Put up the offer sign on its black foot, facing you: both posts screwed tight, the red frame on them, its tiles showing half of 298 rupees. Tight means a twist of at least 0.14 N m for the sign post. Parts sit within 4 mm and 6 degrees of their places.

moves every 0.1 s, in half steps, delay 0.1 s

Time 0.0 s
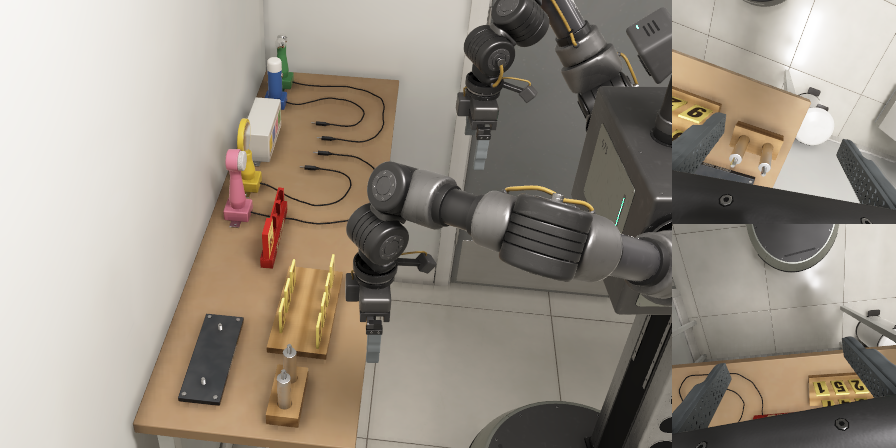C540 R571728578500600500502500400110e590644639 L519752477500600500502500400110e572670445

hold
R500494500 L500494500
R500482500e500482500 L500482500e500482500
R500464500e500464500 L500464500e500464500
R502450501e500452500 L502448501e500450500
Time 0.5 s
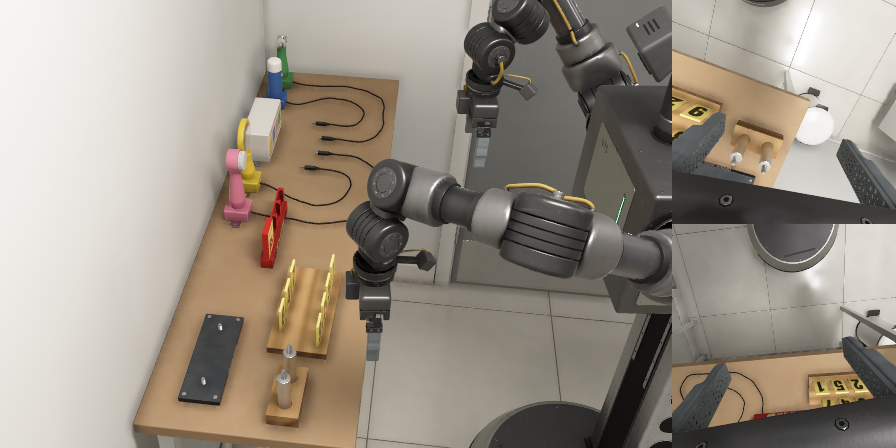C540 R571724578500600500502500400110e591641639 L519749477500600500502500400110e572666445

R502442501e504450501 L502442501e502448501
R500446500e504450501 L500444500e502450501
R500452500e503452499 L500452500e500452500
R500456500e500454500 L500456500e500454500
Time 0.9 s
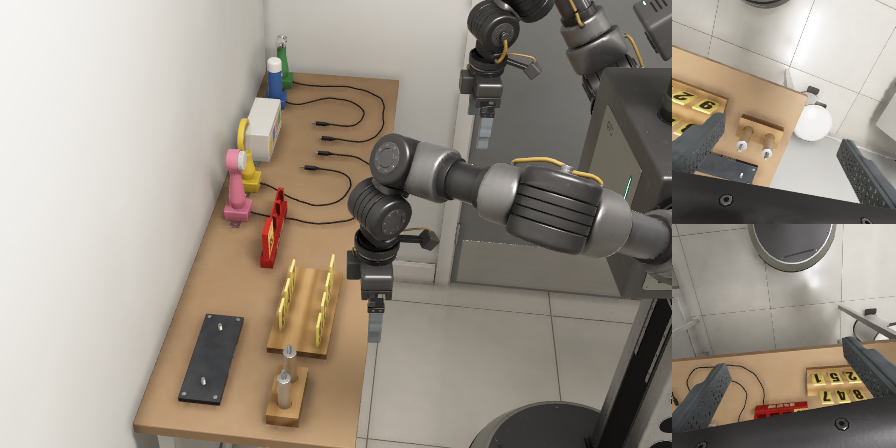C540 R571714578500600500502500400110e591631639 L519738477500600500502500400110e572656446

R500460500e496458499 L500462500e498458499
R500472500e492464500 L500472500e497466497
hold
hold
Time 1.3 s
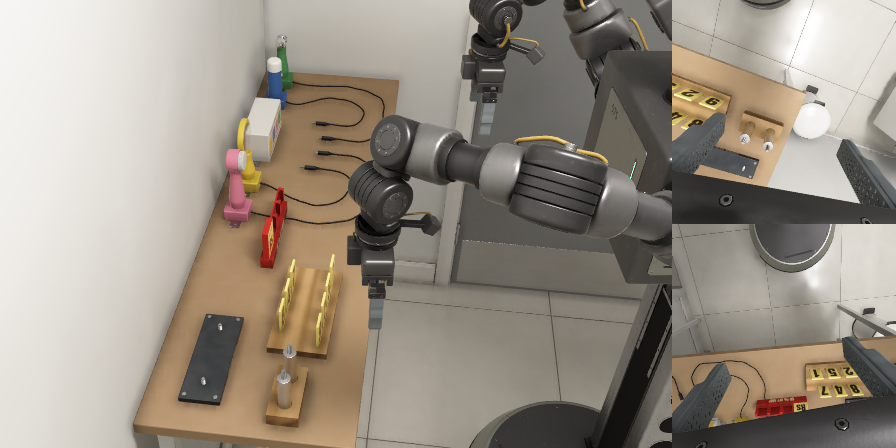C540 R571708578500600500502500400110e590624639 L519732477500600500502500400110e571650445

hold
R500498500
hold
hold
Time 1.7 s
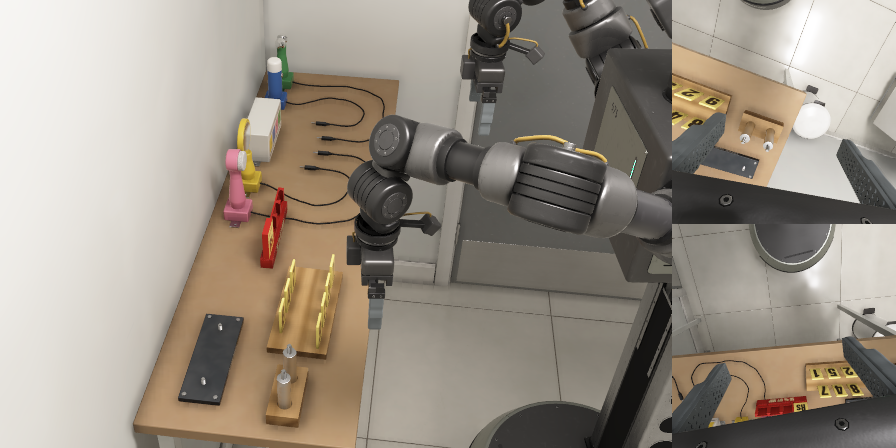C540 R571708578500600500502500400110e590624639 L519732477500600500502500400110e571650445

B500500495
B500500483
B500500468
R501500504 L498498506 B500500454
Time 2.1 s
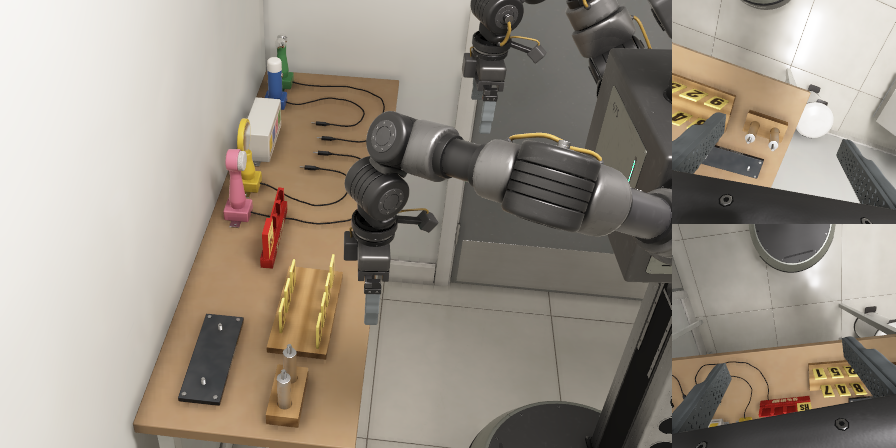C540 R573708581500600500498500400110e595624642 L516733484500600500497500400110e567650450

L500498508 B500500444
R502500507 B500500436
B500500429
L502500501 B500500427
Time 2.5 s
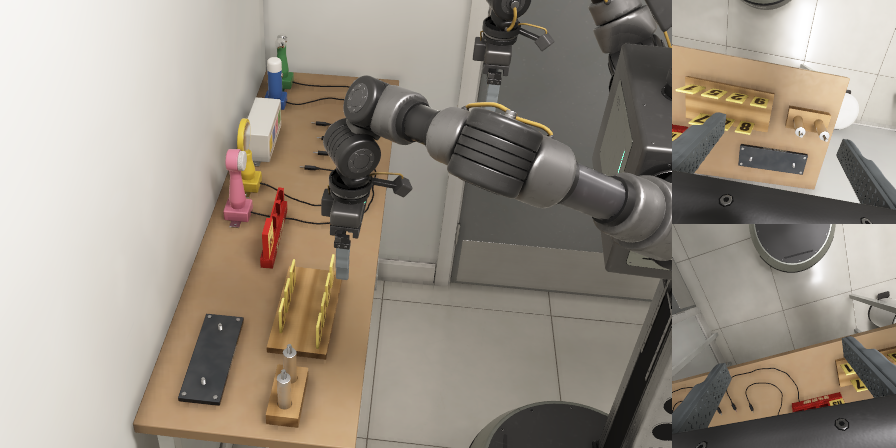C540 R581708598500600500479500402110e614624653 L507732513500600500479500402110e551650469

B500500426
B500500429
B500500435
L500498500 B500500442
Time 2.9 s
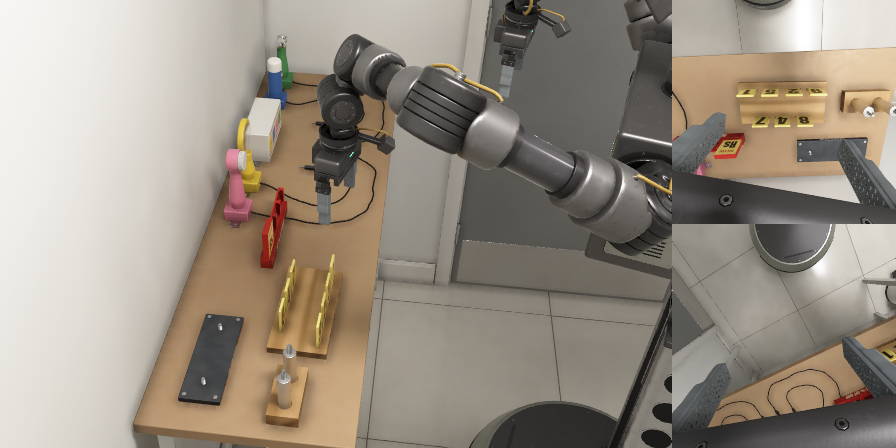C540 R595708614500600500459500409110e638624661 L504733547500600500458500409110e537650495

B500500453
B500500466
L500500494 B500500480
R497500495 B502500493
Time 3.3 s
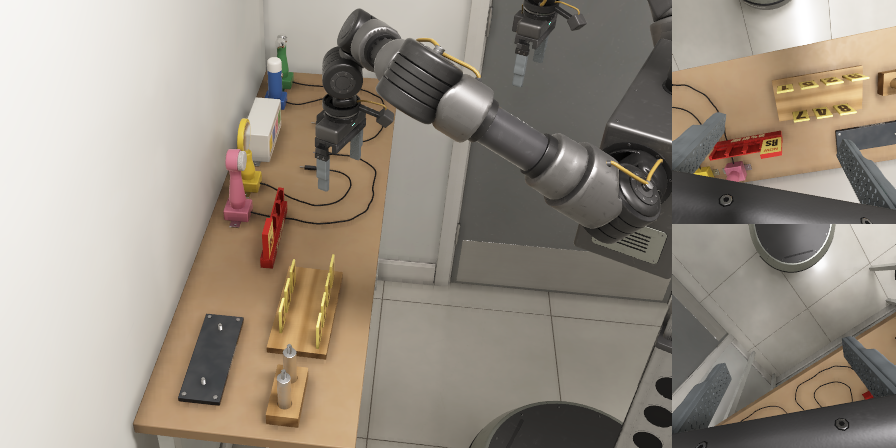C540 R603708622500600500449500414110e651624663 L505732564500600500449500414110e532650509

L498500493 B510500506
B523500516
B537501525
R486504506 L488508505 B549501532
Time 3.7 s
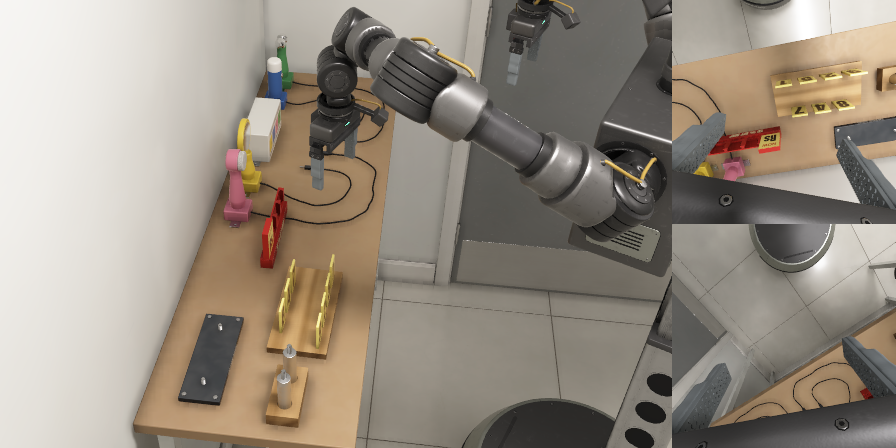C540 R593708622499600500452500412110e638624667 L498731561499600500452500412110e526650508

B557502537
B559502539
B558502538
R506496494 B553502534
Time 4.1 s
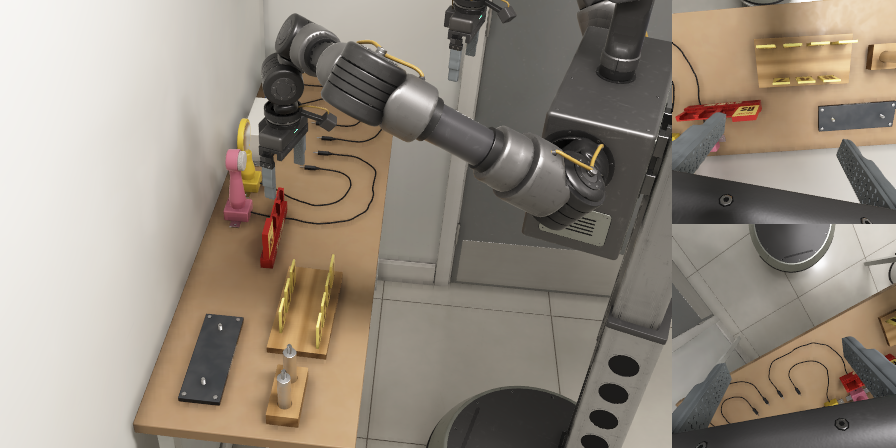C540 R560709627500600500462500407110e603624675 L473733555500600500462500407110e509650504

B544501529
B532501520
B518500511
L508494500
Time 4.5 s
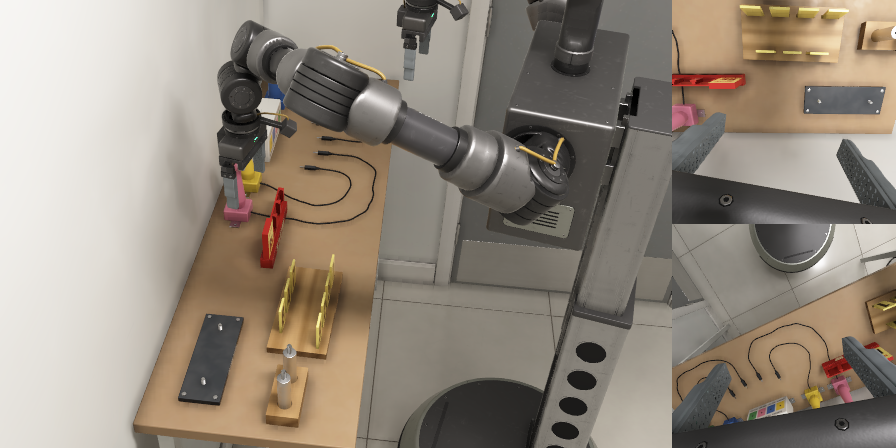C540 R542709626501600500469500405110e582624677 L460733549501600500468500405110e499650501

R513496500
hold
hold
hold
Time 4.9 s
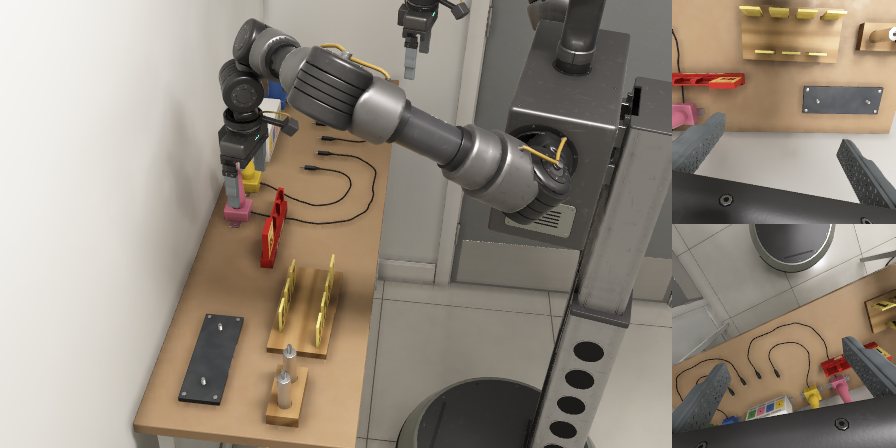C540 R545708626500600500469500405110e582624677 L462732549500600500468500405110e500650501

hold
hold
hold
hold
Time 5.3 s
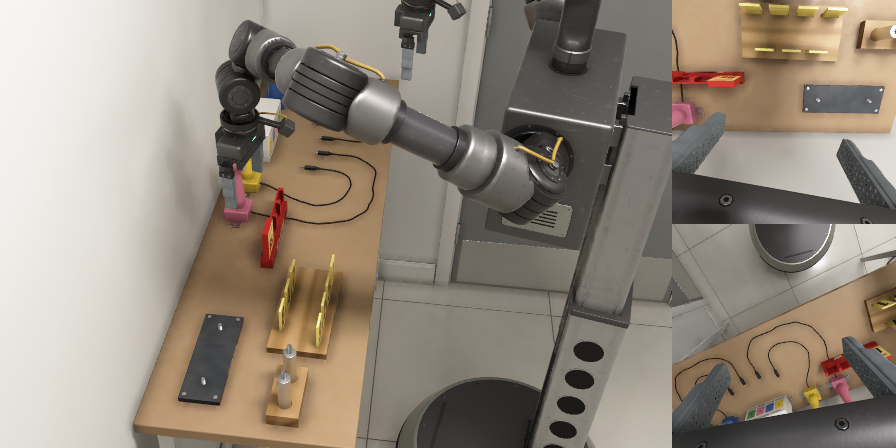C540 R543708626500600500469500405110e582624678 L461732549500600500468500405110e499650501

hold
hold
L508516475500498500490
L520528448500494500473
